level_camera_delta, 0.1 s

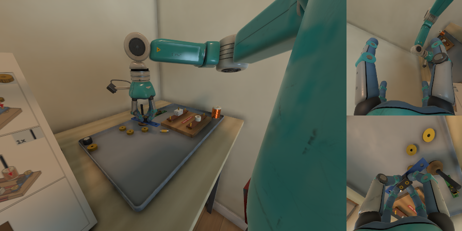R -102 174 375, -1 100 0, 49 0 87, 15, tips 0 -14 121, 19 0 122, 0 14 121, -19 0 122. L -193 -174 86, 38 7 92, 88 29 -38, 126, tips 0 73 123, 73 0 123, 0 -73 123, -73 0 123. Base. Head -51 24. Camera 250, 0 41 91, 100 0 0

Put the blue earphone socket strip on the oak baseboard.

R555498518500507500485t500512493i477500486m500483490r524500486 L500500500500500500500 B500500500 E501500
